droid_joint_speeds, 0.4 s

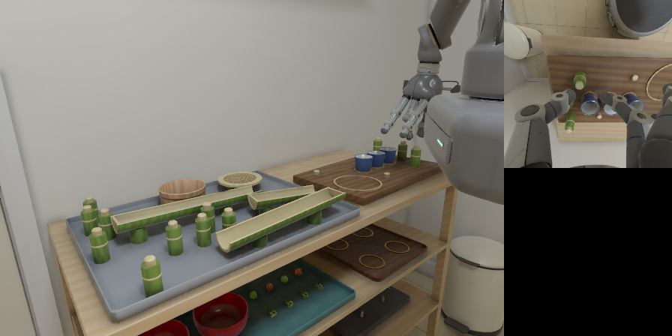R joints 99 48 17 83 -26 57 -151, 112 -638 143, 8 -1 -100, 56 83 4, 44, tips 0 -35 176, 30 124 157, 0 32 178, -30 124 157. Torso joints 844. Base. Camera 240 514 355, 33 -90 -29, -94 -33 -4

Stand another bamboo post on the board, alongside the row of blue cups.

[-0.07, -0.42, 0.08, 0.73, 0.16, -0.40, 0.34, 0.71, 0.000, 0.000, 0.000, 0.000, 0.000, 0.000, 0.000, 0.000, 0.000, 0.000, 0.000, 0.000, 0.000, 0.000, 0.000, 0.000]
